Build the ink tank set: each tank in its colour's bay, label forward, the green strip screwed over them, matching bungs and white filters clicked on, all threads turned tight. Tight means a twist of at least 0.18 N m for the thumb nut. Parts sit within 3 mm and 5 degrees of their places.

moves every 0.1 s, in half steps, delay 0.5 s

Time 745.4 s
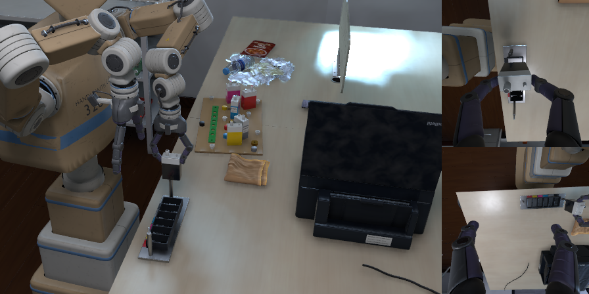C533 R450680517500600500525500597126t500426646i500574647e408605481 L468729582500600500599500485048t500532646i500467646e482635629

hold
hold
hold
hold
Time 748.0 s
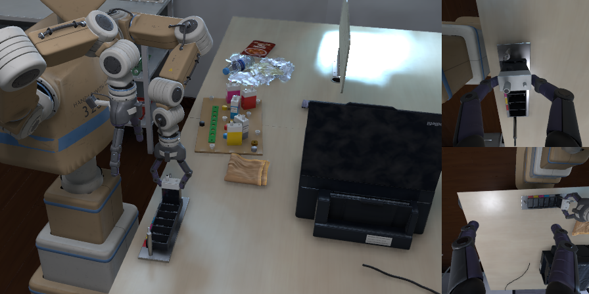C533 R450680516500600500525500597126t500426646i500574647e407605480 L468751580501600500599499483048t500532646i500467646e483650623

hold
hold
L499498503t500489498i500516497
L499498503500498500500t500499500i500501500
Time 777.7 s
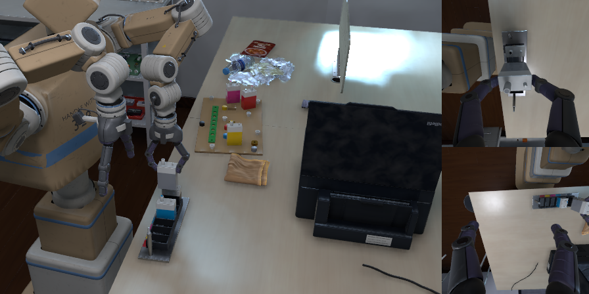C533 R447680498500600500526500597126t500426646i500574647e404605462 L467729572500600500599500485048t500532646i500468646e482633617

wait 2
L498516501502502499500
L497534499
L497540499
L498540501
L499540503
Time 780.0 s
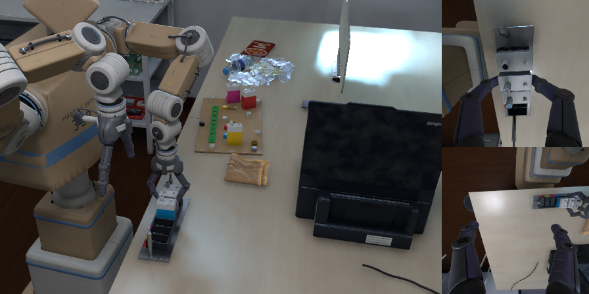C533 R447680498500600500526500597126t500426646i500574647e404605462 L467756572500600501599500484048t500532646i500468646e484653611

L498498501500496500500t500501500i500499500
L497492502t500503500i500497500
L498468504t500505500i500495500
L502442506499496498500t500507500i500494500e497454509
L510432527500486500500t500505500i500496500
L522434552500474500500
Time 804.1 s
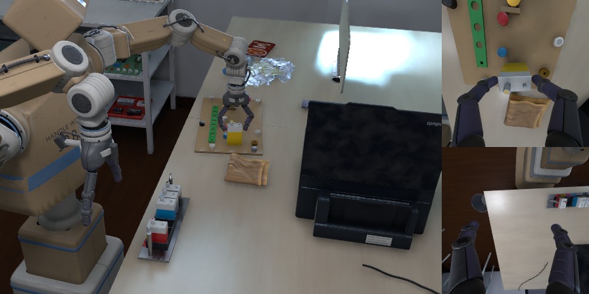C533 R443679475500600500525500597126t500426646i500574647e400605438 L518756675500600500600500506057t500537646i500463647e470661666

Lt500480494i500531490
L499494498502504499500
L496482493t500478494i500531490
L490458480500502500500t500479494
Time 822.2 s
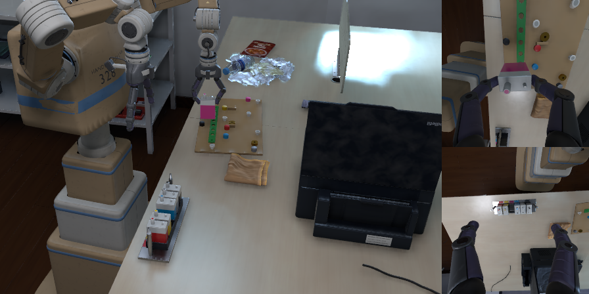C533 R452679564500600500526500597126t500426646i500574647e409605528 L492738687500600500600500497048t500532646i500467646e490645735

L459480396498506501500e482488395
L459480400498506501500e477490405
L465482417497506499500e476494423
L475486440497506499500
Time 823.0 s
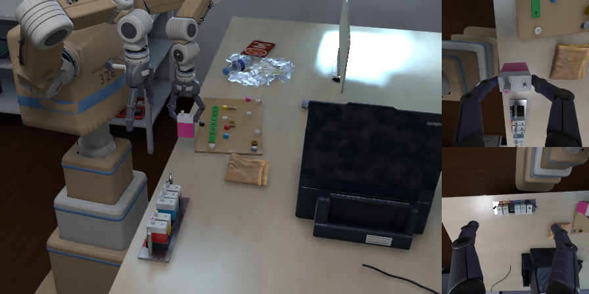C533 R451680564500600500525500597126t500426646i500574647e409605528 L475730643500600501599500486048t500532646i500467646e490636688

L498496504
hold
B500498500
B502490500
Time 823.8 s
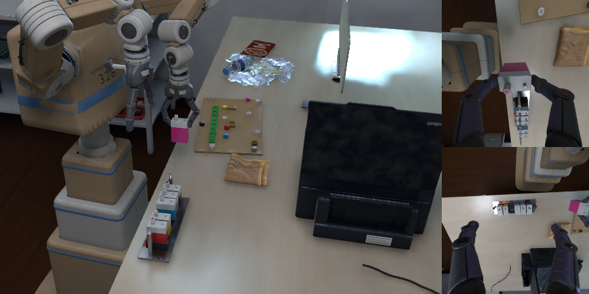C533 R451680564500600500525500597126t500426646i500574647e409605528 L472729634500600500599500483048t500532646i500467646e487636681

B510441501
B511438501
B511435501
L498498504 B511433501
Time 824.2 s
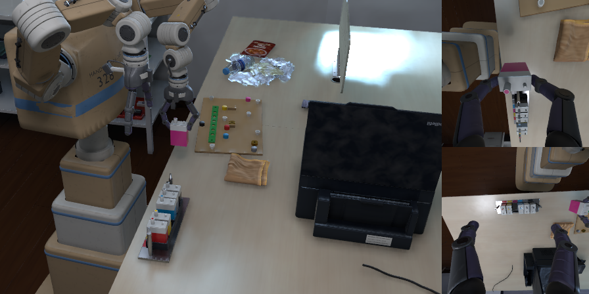C533 R451679557500600500525500597126t500426646i500574647e408605520 L471729627500600499599500484048t500532646i500467646e486636673

B511435501
B511438500
B510445500
B508451501
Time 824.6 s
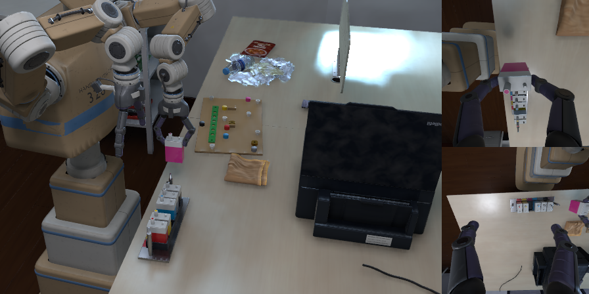C533 R449680531500600500525500597126t500426646i500574647e407605496 L469729602500600500599500484048t500532646i500467646e484636649

B506460501
B505470500
B503482500
hold
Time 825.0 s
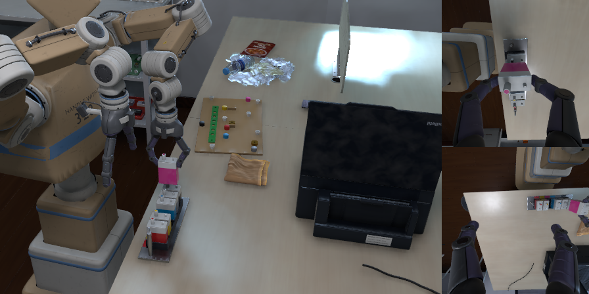C533 R447680503500600501525499597126t500426646i500574647e405605468 L466729574500600500599500484048t500532646i500467646e482636621

hold
hold
hold
hold
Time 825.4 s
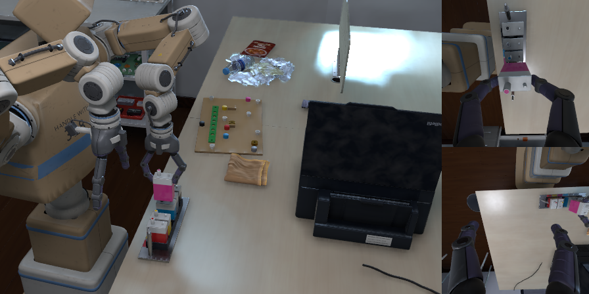C533 R445680486500600500525500597126t500426646i500574647e403605450 L465729557500600500599500484048t500532646i500467646e480636604

hold
hold
hold
hold
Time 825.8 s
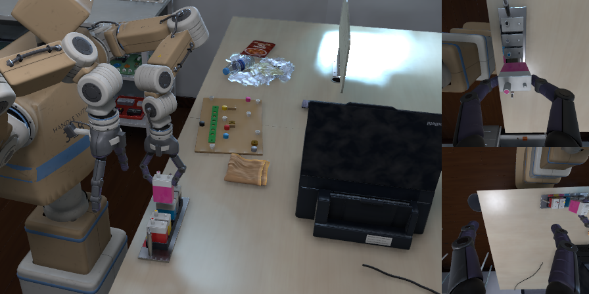C533 R445679485500600500525500597126t500426646i500574647e403605448 L465729556500600500599500484048t500532646i500467646e480636602

hold
hold
hold
hold
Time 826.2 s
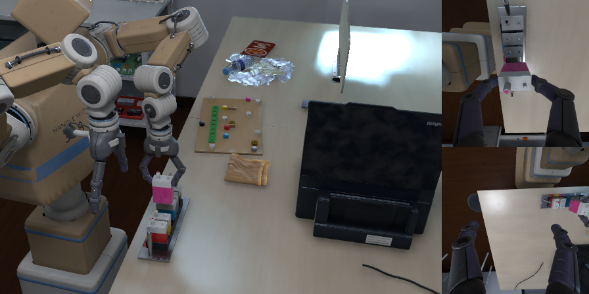C533 R445680484500600500525500597126t500426646i500574647e403605448 L465729555500600500599500484048t500532646i500467646e480636601

L499498506
hold
hold
hold
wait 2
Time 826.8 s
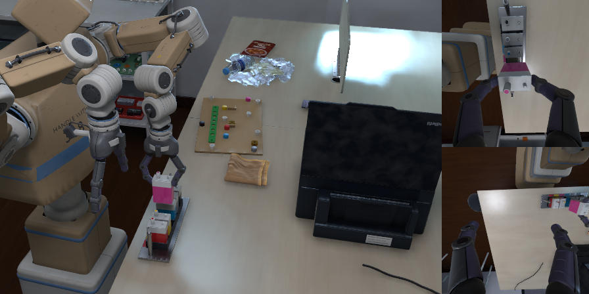C533 R445680484500600500525500597126t500426646i500574647e403605448 L465729555500600500599500484048t500532646i500467646e480636601

hold
L497516502
L495534503
L494542502
L495542503
L497542502
L499542503
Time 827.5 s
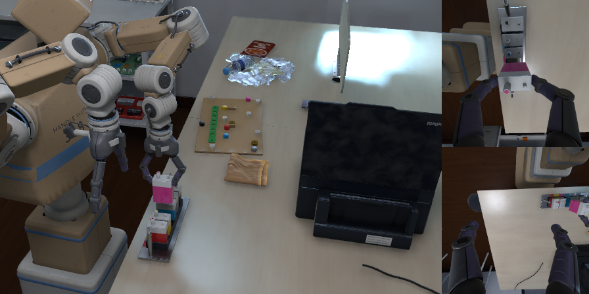C533 R445680484500600500525500597126t500426646i500574647e403605448 L465729555500600500599500484048t500532646i500467646e480636602

L499540503
L498538504
L498532504
L497526502
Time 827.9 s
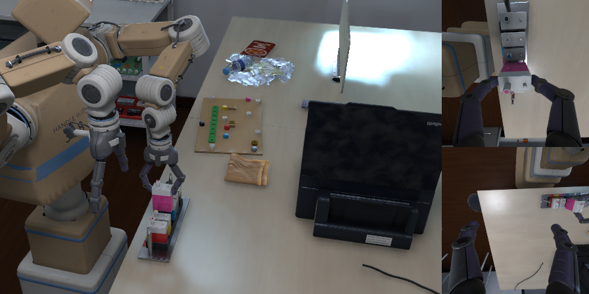C533 R445680484500600500525500597126t500426646i500574647e403605448 L464737555500600500599500484048t500532646i500467646e481642599

L498518501
L498516501
L499516503
L499518503
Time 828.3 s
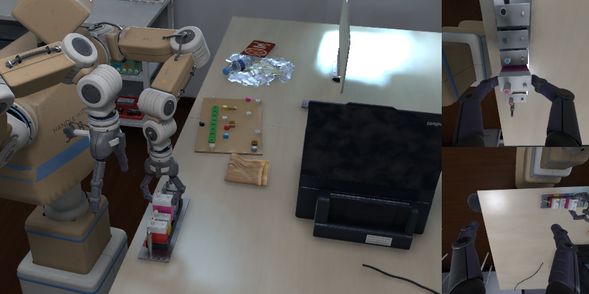C533 R445680484500600500525500597126t500426646i500574647e403605448 L464747556500600500599500484048t500532646i500467646e482649598

L499516503
L499510503
hold
hold
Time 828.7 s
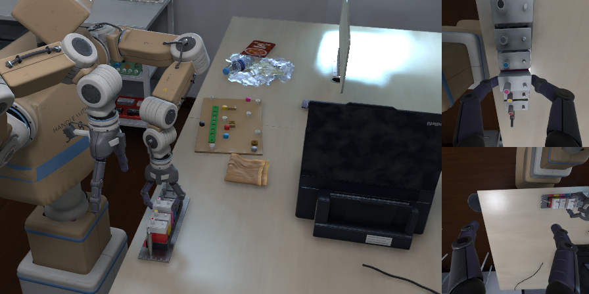C533 R445680484500600500525500597126t500426646i500574647e403605448 L464752555500600500599500484048t500532646i500467646e482653597

hold
Lt500490498i500516497
L498498501500498500500t500499500i500501500
L498498501500496500500t500502500i500498500
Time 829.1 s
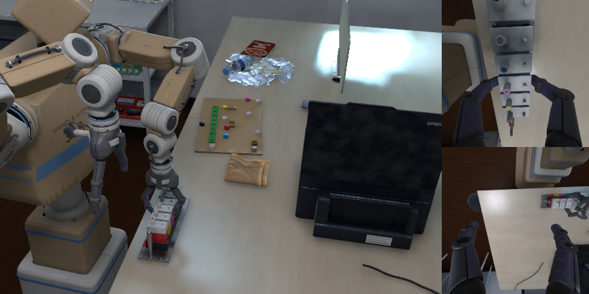C533 R445680484500600500525500597126t500426646i500574647e403605448 L464756556500600500599500484048t500532646i500467646e482656597

L497494502t500504500i500496500
L498468504t500506500i500495500
L501440509t500506500
L508430535500498500500t500503500i500498500e513442542
L515440567e518448567
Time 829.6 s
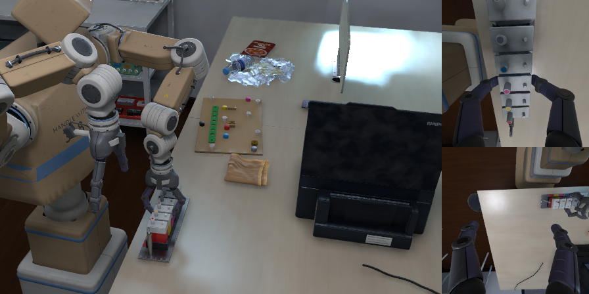C533 R445680484500600500525500597126t500426646i500574647e403605448 L464756555500600500599500485050t500533646i500466647e482656596

L522462593e522468588
L526484610500498500500e522482607
L526494614
L526498614501498502500
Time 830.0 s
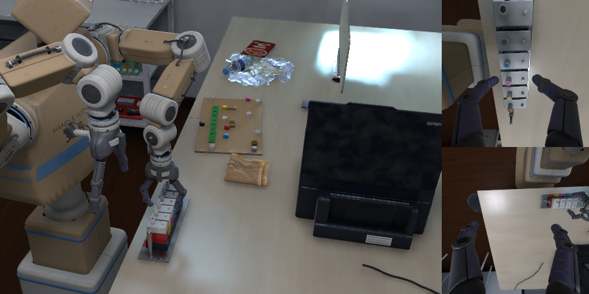C533 R445680484500600500525500597126t500426646i500574647e403605448 L464748557500600500599500486061t500539646i500462647e482652598

L528500613501496502500
L526504614
L525514612502496499500
L526524607e472516604
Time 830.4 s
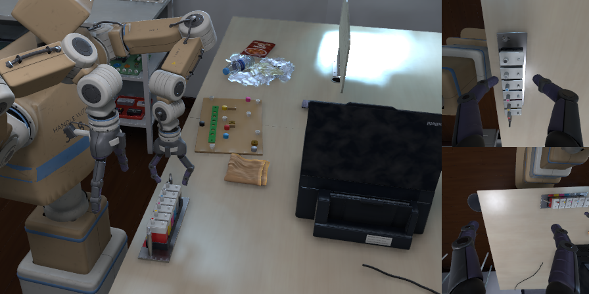C533 R445680484500600500525500597126t500426646i500574647e403605448 L470742577500600499599499488061t500539646i500462647e486644616

L526532607502498499500e463532605
R497498499 L525534605502496499500e454542606
L525536605e448540596
L525536605502498499500e441542586
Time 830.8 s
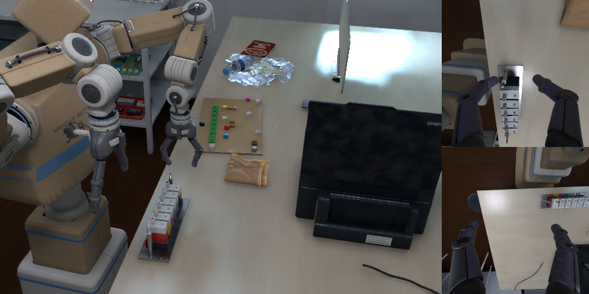C533 R445680485500600500525500597126t500426646i500574647e403605448 L476742600500600499599500490061t500539646i500462647e486644642

L526536607502498499500
L524534603502498499500
L524534603502498499500
L524532599502498499500
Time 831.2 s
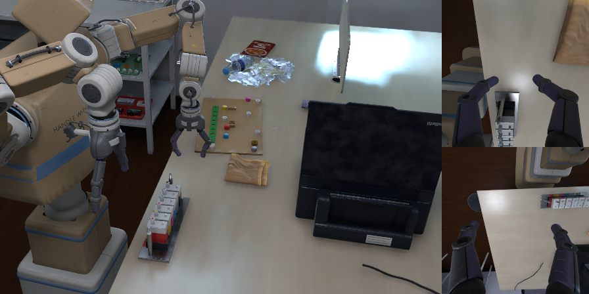C533 R445679485500600500525500597126t500426646i500574647e403605448 L481750623500600499600500492061t500539646i500462647e478651666

L520526582502498499500
L515520564501498497500
L508510535
hold
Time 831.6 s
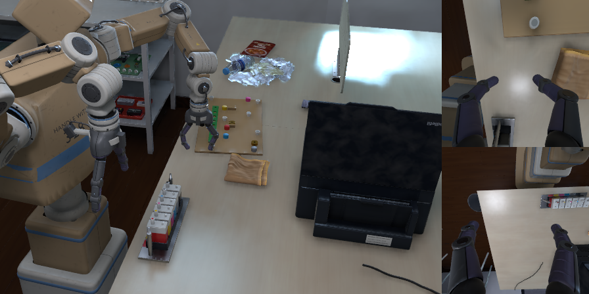C533 R445679485500600500525500597126t500426646i500574647e403606448 L487758646499600500600501494061t500539646i500462647e465658682

hold
L498496497500500500500
hold
hold
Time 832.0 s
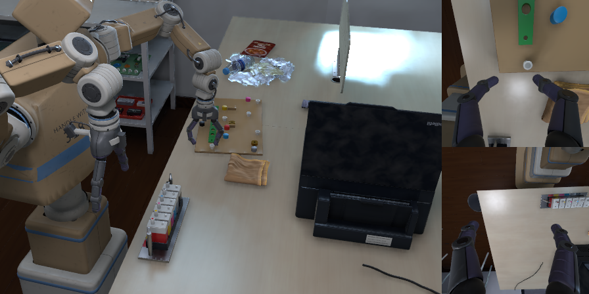C533 R445679485500600500525500597126t500426646i500574647e403606448 L491764662500600500600500496061t500539646i500462647e457661688

hold
hold
L498496497
L497496495
L497496495
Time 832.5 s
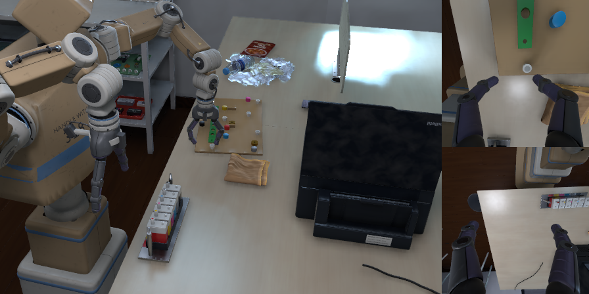C533 R445679485500600500525500597126t500426646i500574647e403606448 L492764662500600500600500496061t500539646i500462647e457661689

L498496497
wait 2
B500502500
B499510500
B498522500
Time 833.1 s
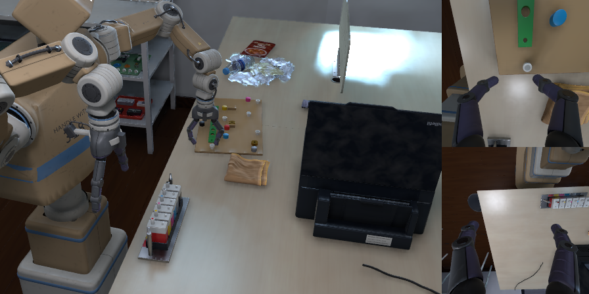C533 R445679485500600500525500597126t500426646i500574647e403606448 L492764662500600500600500495061t500539646i500462647e457661688

B496534500
B495544500
B495552500
B495556500
B494557500
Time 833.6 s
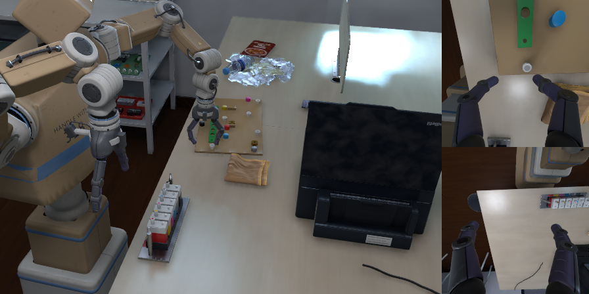C533 R445680485500600500525500597126t500426646i500574647e403606450 L492764663500600500600500495061t500539646i500462647e457661690

B494554500
B495547500
B496538500
B497527500
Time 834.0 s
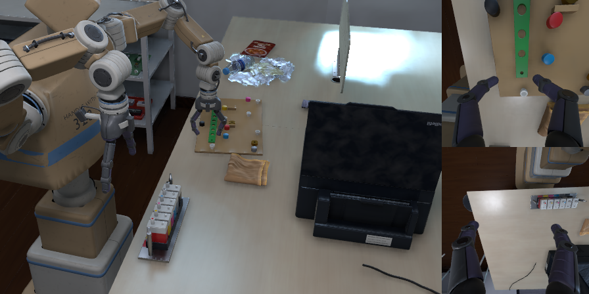C533 R448679504500600500525500597126t500426646i500574647e406606467 L494764681500600500600500496061t500539646i500462647e460661708

B499513500
hold
hold
hold
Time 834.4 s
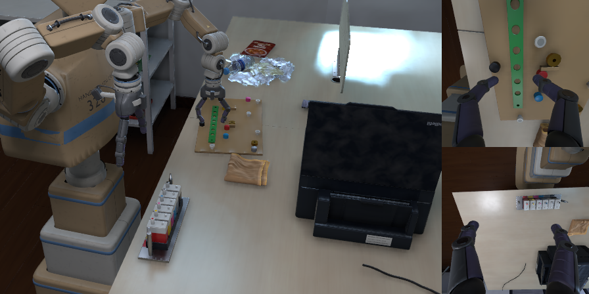C533 R451679527500600500525500597126t500426646i500574647e409606490 L498764704500600499600500496061t500539646i500462647e463661730

hold
hold
hold
hold
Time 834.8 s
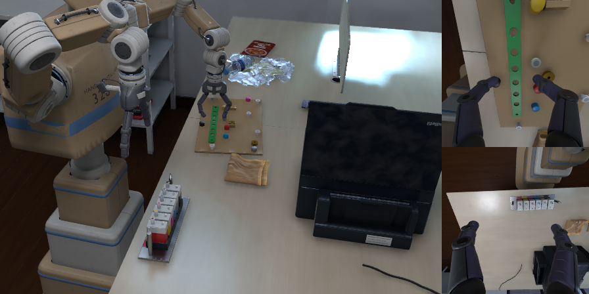C533 R453680533500600500525500597126t500426646i500574647e410606496 L499764710500600500600500496061t500539646i500462647e465661737

hold
hold
hold
hold
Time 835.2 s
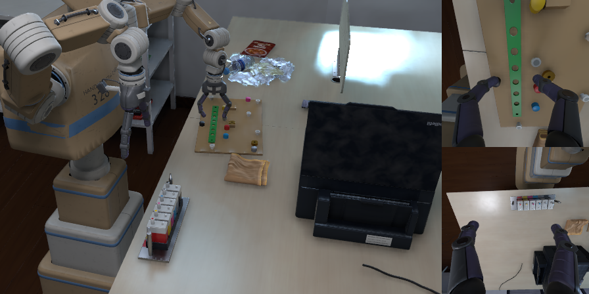C533 R453679534500600500525500597126t500426646i500574647e410606497 L499764711500600500600500495061t500539646i500462647e465661737

R497498499
L497496499
L498496501
hold
L497498499
hold
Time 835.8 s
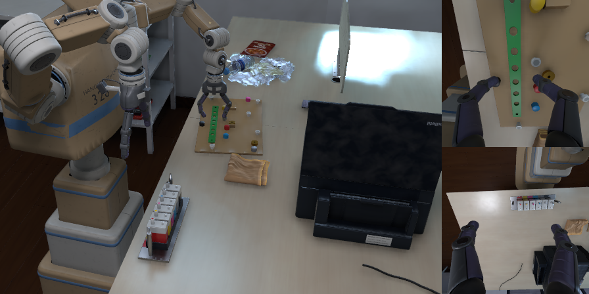C533 R453679534500600500525500597126t500426646i500574647e410606497 L499764710500600500600500495061t500539646i500462647e465661737

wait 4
Lt500488500i500512500
hold
Lt500488500i500512500
Lt500495499i500508498
Lt500498500i500503500
Lt500492498i500512497
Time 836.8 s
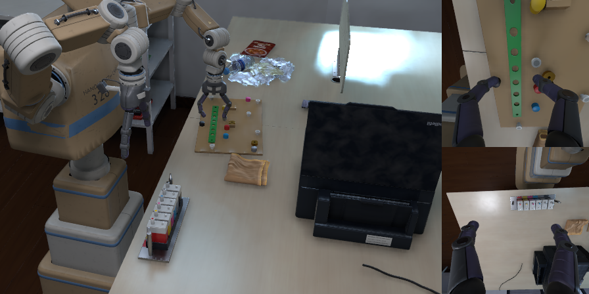C533 R453679534500600500525500597126t500426646i500574647e410606497 L499764711500600500600500495061t500539646i500462647e464661737

Lt500500501i500499500
Li500498501
hold
Lt500501500
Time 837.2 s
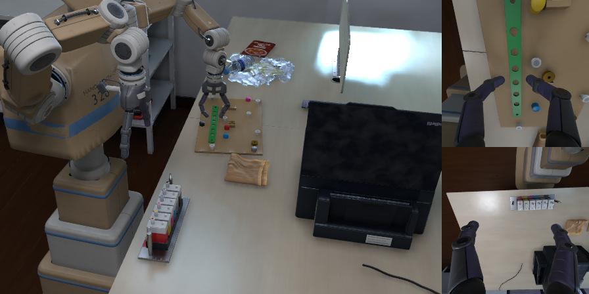C533 R453679534500600500525500597126t500426646i500574647e410606497 L499764711500600500600500495036t500527646i500474646e464661737

hold
L499504498
L499520496
L498528494e512518490
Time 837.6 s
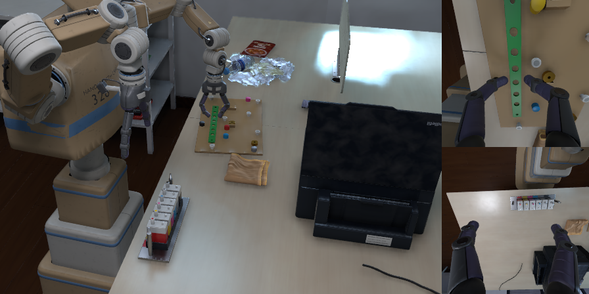C533 R453679534500600500525500597126t500426646i500574647e410606497 L499764711500600500600500495030t500524646i500478646e464661737

L498522497
L497514499
hold
hold
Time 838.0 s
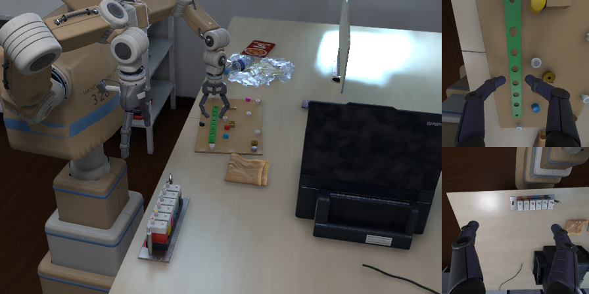C533 R453679534500600500525500597126t500426646i500574647e410606497 L499765711500600500600500496034t500525646i500475647e465662737

hold
Lt500495500i500505500
hold
Lt500495500
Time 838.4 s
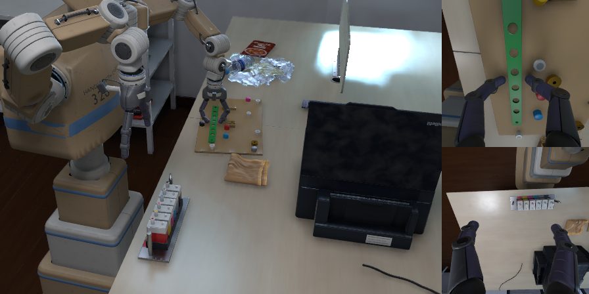C533 R453679534500600500525500597126t500426646i500574647e410605497 L499770710500600500600500495034t500525646i500475647e466664736

Lt500495500i500506500
Lt500495500i500506500
Lt500495500
Lt500495500i500507499
Lt500495500i500507499
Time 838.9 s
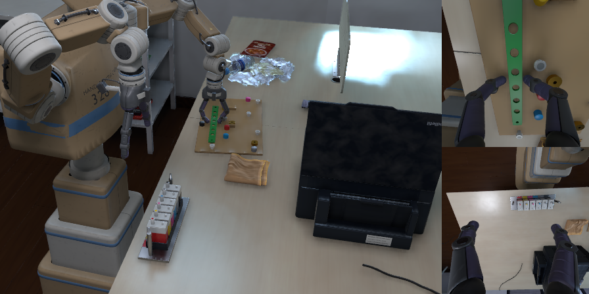C533 R453679534500600500525500597126t500426646i500574647e410605497 L499770710500600500600500495028t500521646i500476647e466664736

Lt500499500i500503499
Lt500497498i500508497
Lt500495497i500511496
hold
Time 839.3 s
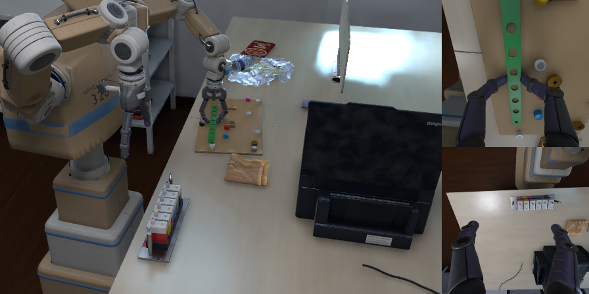C533 R452679533500600500525500597126t500426646i500574647e410605497 L499770710499600500600501495021t500516646i500478647e466664735

hold
L499494498
L500490500t500497499i500508498
L500484500t500497499i500508498
L497478499t500495498i500509497
L496476498t500494498i500510497
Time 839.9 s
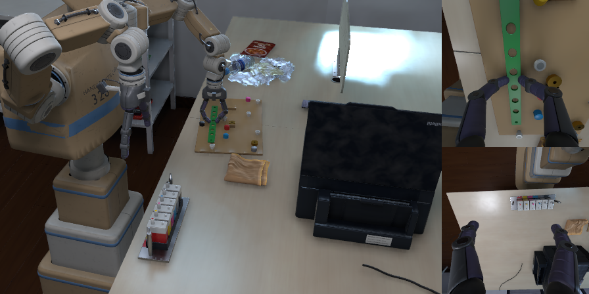C533 R453679534500600500525500597126t500426646i500574647e410605497 L499770710500600500600500495013t500512644i500482646e466664735

L499478498t500493498i500511496
L504484499500498500500
L513488501500496500500t500493497
L523492506500492500500
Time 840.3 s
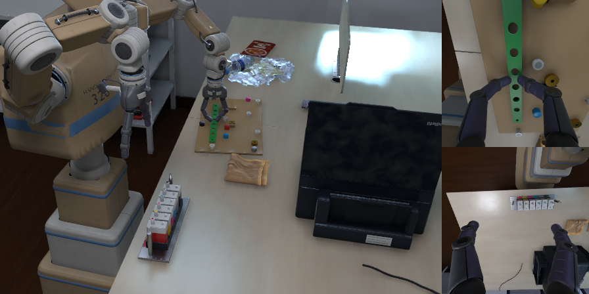C533 R453679534500600500525500597126t500426646i500574647e410605497 L499768710500600500600500495009t500512645i500485645e466664736

L533494510500488500500
L544496512500484500500
L549496513500482500500
L553496516500482500500
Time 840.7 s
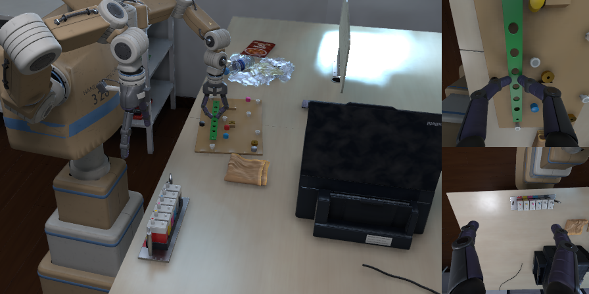C533 R453679534500600500525500597126t500426646i500574647e410605497 L500765710500600500600500496009t500512645i500486645e465663737

L553496516502482499500
L546496513502484499500
L540496510501486497500
L528496506501490497500
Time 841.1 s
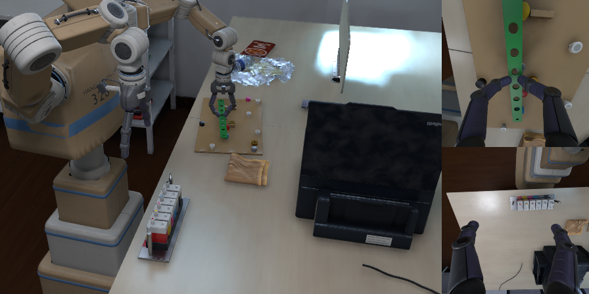C533 R453679534500600500525500597126t500426646i500574647e410605497 L508764713500600499600500506009t500512645i500486645e468663734

L517498504502494499500
L507502503503496501500
L500508500504498499500
L497512499507500500500
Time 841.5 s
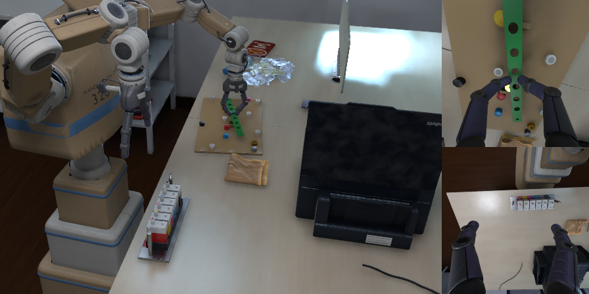C533 R453679534500600500525500597126t500426646i500574647e410605497 L519764716500600499598501519009t500512645i500486645e475664728

L498510497508500502500
L498504497506500501500
hold
hold
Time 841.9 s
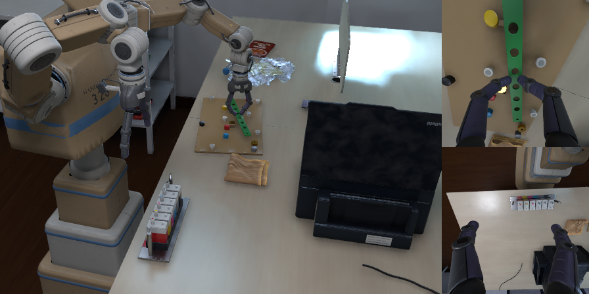C533 R453679534500600500525500597126t500426646i500574647e410605497 L523765717500600500597500523009t500512645i500486645e478665725

L497494499i500510496
Lt500498498i500505497
Lt500506500i500497500
L497498499t500512501i500490501
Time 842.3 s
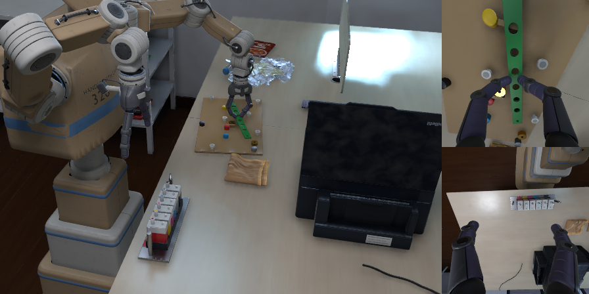C533 R453679533500600500525500597126t500426646i500574647e410605497 L523767717499600505597500523009t500512645i500486645e480666723

L499500498t500513501i500488502
L498502497t500508501i500491502
L498502497
L498504497i500499500
L498506497
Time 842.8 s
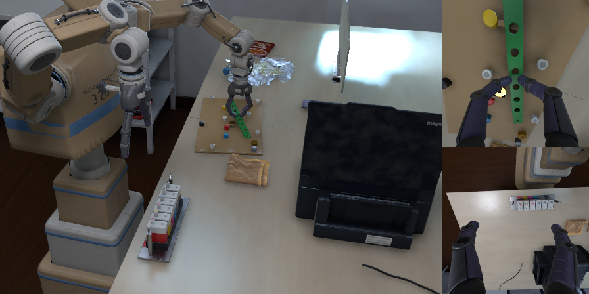C533 R453679534500600500525500597126t500426646i500574647e410605497 L523767717499600505597500523010t500513645i500487645e480666723

L498506497
L498502497
hold
hold
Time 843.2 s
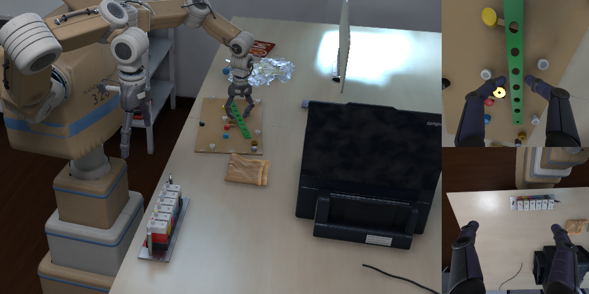C533 R453679534500600500525500597126t500426646i500574647e410605497 L523768717499600505597500523032t500525646i500476647e480666722

L500498500
L503500498
hold
hold
